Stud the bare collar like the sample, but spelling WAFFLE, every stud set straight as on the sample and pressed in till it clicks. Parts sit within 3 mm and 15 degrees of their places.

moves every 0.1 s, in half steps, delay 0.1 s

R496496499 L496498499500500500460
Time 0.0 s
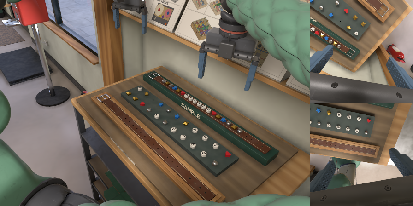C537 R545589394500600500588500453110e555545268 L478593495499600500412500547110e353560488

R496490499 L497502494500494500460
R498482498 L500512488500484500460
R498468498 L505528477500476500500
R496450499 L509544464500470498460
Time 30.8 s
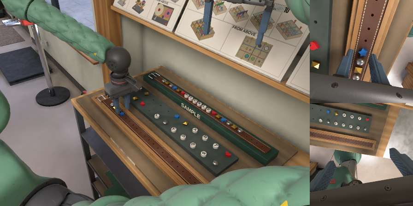C537 R545558394500600500588500453110e545534271 L470657452500600500421500439033e357558487

L517482550500510500500
L521490564500510500500
L526496571502510500500e514526516
L526498569502510500500e516524514
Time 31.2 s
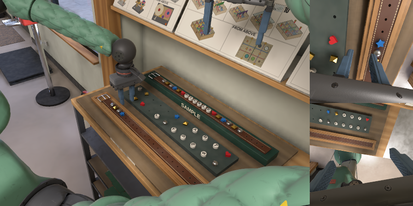C537 R545558394500600500588500453110e545534271 L475654463500600500416500445033e356561488

L522498559500510498500e516522512
L517506550500510498500
L512516541502510500500
L508520527502508500500
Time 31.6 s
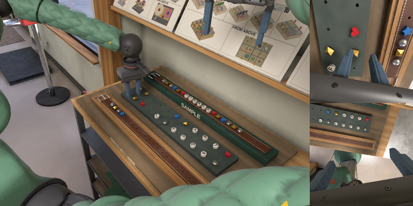C537 R545558394500600500588500453110e545534271 L480655475500600500412500452033e358565490

L504516516500506500500
L501508508
hold
hold
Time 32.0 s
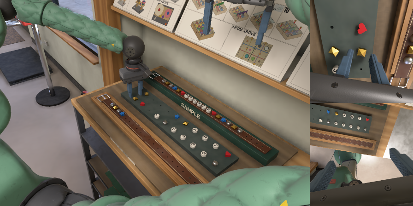C537 R545558394500600500588500453110e545534271 L481659479500600500411500455033e360568492

hold
L496508499
L496516499
L496518499
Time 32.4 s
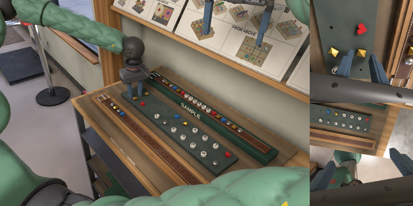C537 R545558394500600500588500453110e545534271 L481660479500600500411500455033e360568492

L498514498
hold
hold
L498496498500500500467
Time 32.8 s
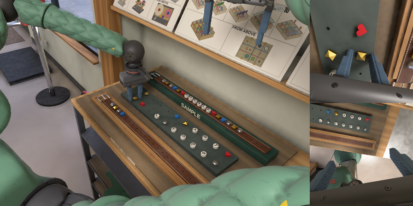C537 R545558394500600500588500453110e545534271 L481663479500600500411500455033e361570493

hold
hold
hold
hold
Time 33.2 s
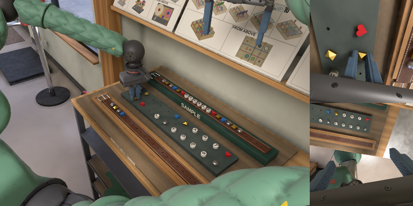C537 R545558394500600500588500453110e545534271 L481663478500600500411500455016e361570493

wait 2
L498484498
L498470498
L495462491502498500500e501484492
L491464477500494500500e501480490
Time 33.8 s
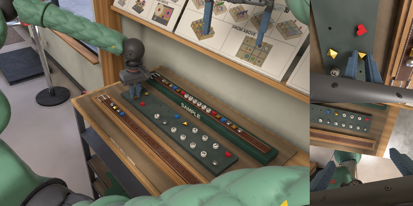C537 R545558394500600500588500453110e545534271 L481660478500600500411500455016e360569493

L488468457500492500500e503480490
L486476439500490500500e505480489
L482486426500490500500e508480487
L480492416500490500500e510478486
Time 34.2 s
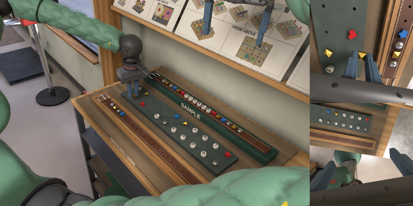C537 R545558394500600500588500453110e545534271 L479654470500600500413500450016e359563490

L480498416500492500500e512480488
L481498424498492500500e515482490
L483502438498490500500
L487504451500490500500
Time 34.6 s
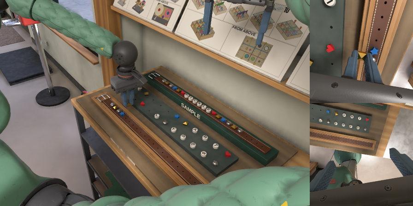C537 R545558394500600500588500453110e545534271 L475653453500600501417500444016e360557486

L489506465500492500500
L493506479
L497502490498498498500
hold
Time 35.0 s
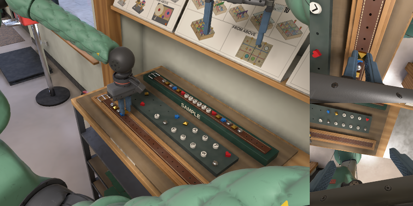C537 R545558394500600500588500453110e545534271 L474655446500600500420500440016e362555485

L496498499500498500500
hold
hold
L498508500
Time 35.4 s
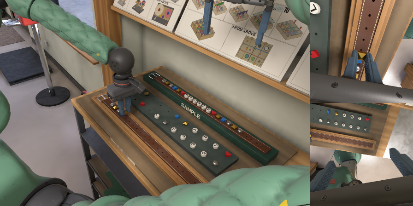C537 R545558394500600500588500453110e545534271 L474655445500600500421500439016e362555485

L498518500
L498522500
L498518500
L498514498e513508504
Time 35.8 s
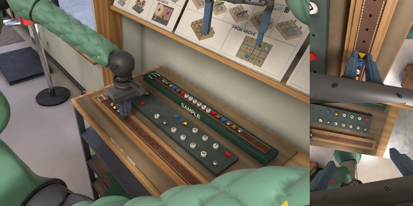C537 R545558394500600500588500453110e545534271 L474659445500600500421500439016e363557486

L498512498e512506502
L498510498
L496510499
L496514501
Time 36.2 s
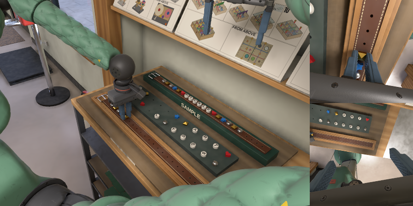C537 R545558394500600500588500453110e545534271 L474661445500600500421500439016e364557486

L496516501
hold
hold
hold
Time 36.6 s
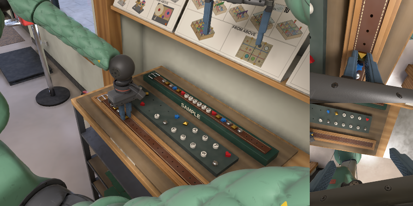C537 R545558394500600500588500453110e546534271 L474662445500600500421500439016e364558486

L498506500
L498498500500500500517
L498496500
hold
L496496499
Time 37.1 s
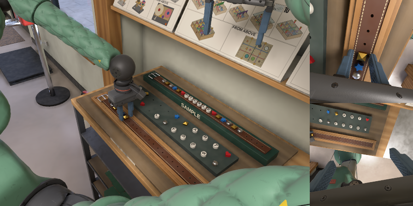C537 R545559394500600500588500453110e545534271 L474662446500600500421500439033e364558486

L495494497
L496484499
L498472500
L503468510500504500500
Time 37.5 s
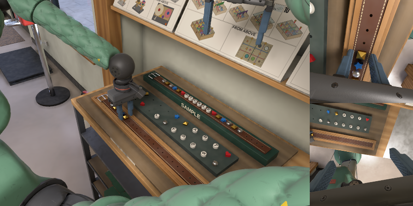C537 R545558394500600500588500453110e545534271 L474660446500600500421500439033e364557486

L511470521500508500500e504502501
L524478539500510500500e511510507
L534484556500510500500e518520512
L541492565500510500500e522528515
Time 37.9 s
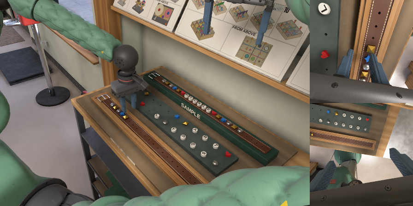C537 R545558394500600500588500453110e545534271 L478655452500600500418500443033e363557486

L544496569500510498500e527532517
L537506560502510498500
L527516547502510500500
L517520532502510500500
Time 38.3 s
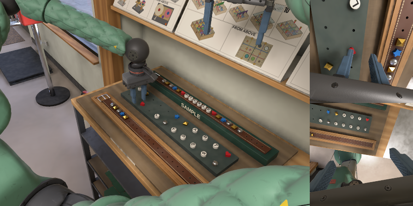C537 R545558394500600500588500453110e545534271 L486655465500600500413500450033e367562488

L509516519
L503508508
L500500500500502500500
hold
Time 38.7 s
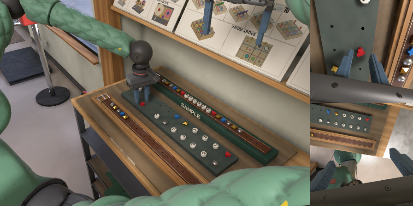C537 R545558394500600500588500453110e545534271 L489659469500600500412500453033e369566490

hold
L498506500
L498516500
L496518501
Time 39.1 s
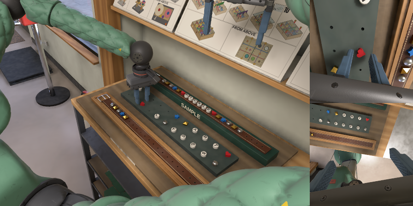C537 R545558394500600500588500453110e545534271 L489660469500600500411500454033e370566490

L496514499
L498506498
hold
hold
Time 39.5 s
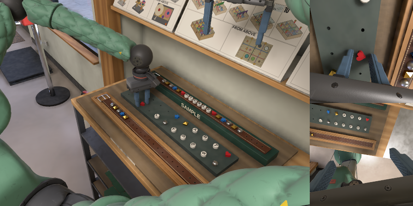C537 R545558394500600500588500453110e545534271 L489663469500600500411500454033e370568491

L496498499500500498467
Le508502499
hold
hold
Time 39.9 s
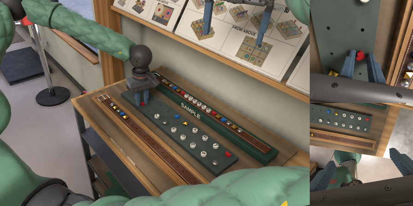C537 R545558394500600500588500453110e545534271 L489663469500600500411500454017e370568491

L498496500
hold
L498496500
L498484498
L497470496
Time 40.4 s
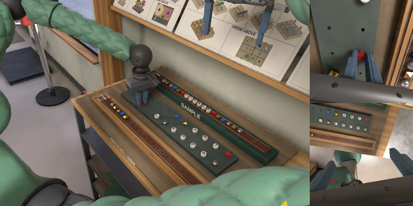C537 R545558394500600500588500453110e545534271 L489662469500600500411500454017e370567491

L495462491500496500500
L489462481500494500500
L483466464500492500500
L477476449500490500500e500478488
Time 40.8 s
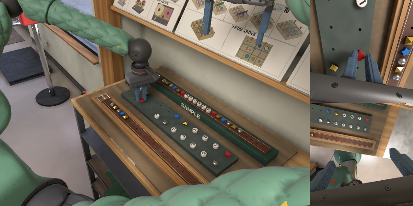C537 R545558394500600500588500453110e545534271 L488655466501600500413501451017e368564489

L473486435500490500500e504476485
L470492429500490500500e504480487
L470498429500490502500e507484489
L473498435498490500500e509484489
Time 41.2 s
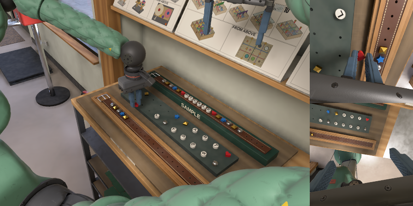C537 R545558394500600500588500453110e545534271 L482653452500600501417501444017e367558486

L478502446498490500500
L482504460500490500500
L486506472500492500500
L490504483
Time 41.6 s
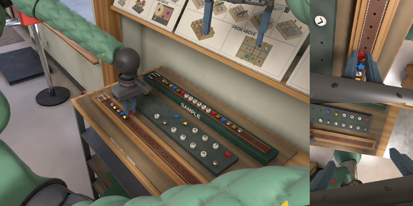C537 R545558394500600500588500453110e545534271 L478654442500600501421500439017e367554483

L493502491500498500500
hold
hold
hold
L498508500
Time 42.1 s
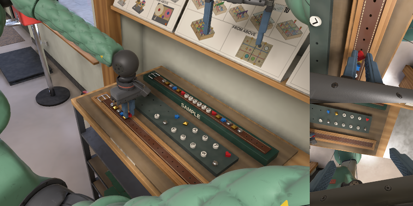C537 R545558394500600500588500453110e545534271 L477655440500600500422500437017e368553483

L498518500
L498522500
L498520498
L498516498
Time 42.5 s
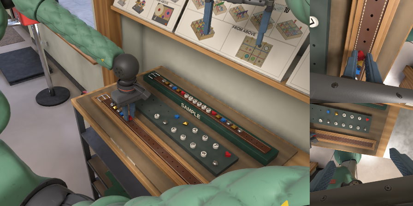C537 R545558394500600500588500453110e545534271 L478659441500600500422500437017e369555484

L498512498
L498510498e510508503
L498510498e510506503
L498512498e511510505
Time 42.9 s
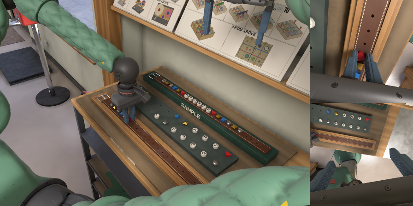C537 R545558394500600500588500453110e545534271 L478661441500600500422500437017e370556484

L498514498e511512507
Le511514507
L498514500
hold
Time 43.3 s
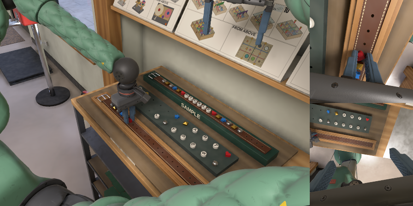C537 R545558394500600500588500453110e545534272 L478662441500600501422500437017e370556484

hold
L498504500
L498498500500500500516
hold
L498496498
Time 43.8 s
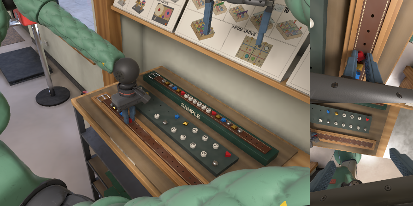C537 R545559394500600500588500453110e545534272 L478662441499600500422500438017e370556484

L498496498
L498494498500500498500
L498484498
L498472498
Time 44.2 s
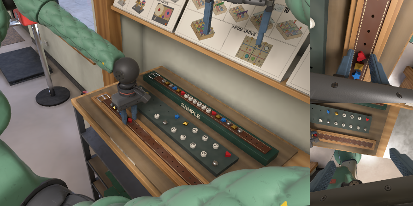C537 R545558394500600500588500453110e545534271 L478661441500600500422500437033e370556484

L507468493500496500500e511488490
L520470485500492500500
L543476472500490500500
L559484460500490500500
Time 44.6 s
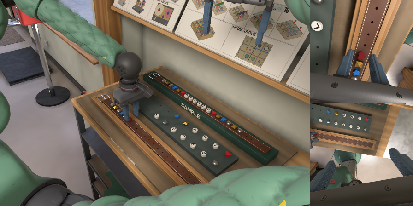C537 R545558394500600500588500453110e545534271 L481655438500600500424500434033e371553482

L576490451500490500500e593492473
L585494444500490500500e604492465
L589496441500490498500e608500463
L590498439500490498500
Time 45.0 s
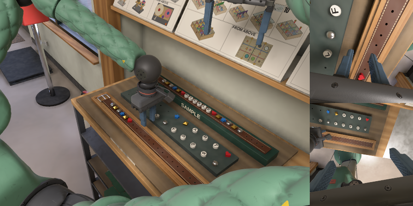C537 R545559394500600500588500453110e545534271 L498654428499600500430500429033e388550476

L589498441500488498500
L589498441500488500500
L589496441500490500500e600512450
L590496439500490498500
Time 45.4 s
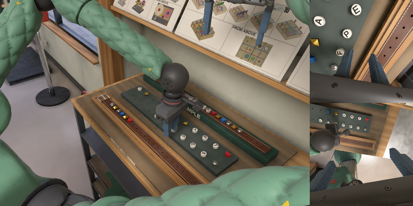C537 R545558394500600500588500453110e545534271 L518654415499600500436499423033e409551467

L585496444502490498500
L576500451502490498500
L563508459500488498500
L548516467500488498500e558522466
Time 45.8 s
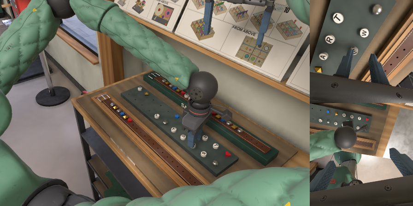C537 R545558394500600500588500453110e545534272 L536654404500600501442500419033e427553456

L529518478500492498500e545518474
L516514486500494498500
L507508495
hold
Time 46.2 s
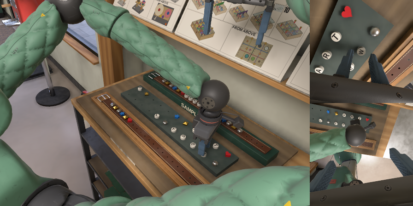C537 R545558394500600500588500453110e545533272 L542658400500600500447500415033e435555450

hold
hold
L498506498
L498514498
L496518499
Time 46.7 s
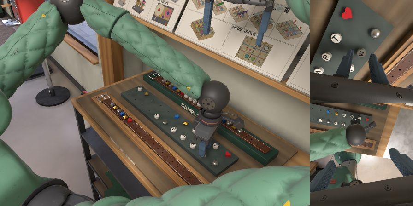C537 R545558394500600500588500453110e545533272 L543659400500600500447500415033e436556450

L496512501
hold
hold
L498496498500500500467
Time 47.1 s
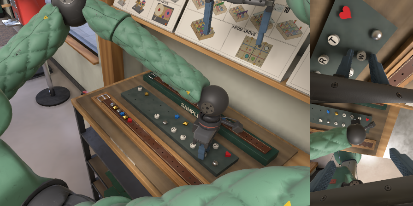C537 R545558394500600500588500453110e545533272 L542662400500600500447500415033e437557450

L498498498
hold
hold
L498494500
L498484500
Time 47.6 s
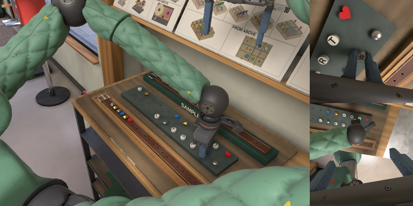C537 R545558394500600500588500453110e545533272 L542662400500600500447500415017e437557450

L496470501
L486462504500504500500
L473462512500508500500
L457468524500510500500
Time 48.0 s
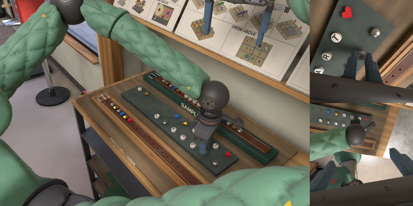C537 R545558394500600500588500453110e545533272 L542658400500600500446500416017e435555451

L440476533500510500500e454490533
L423486543500510500500e441490540
L414494548500510500500e434494548
L410496551500512502500
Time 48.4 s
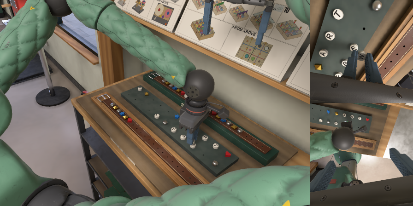C537 R545558394500600500588500453110e545534272 L530653407501600500440500420017e423551458

L412496549500512502500
L412498549500512502500
L412498551500510500500e423504543
L410498551500510500500e419502540
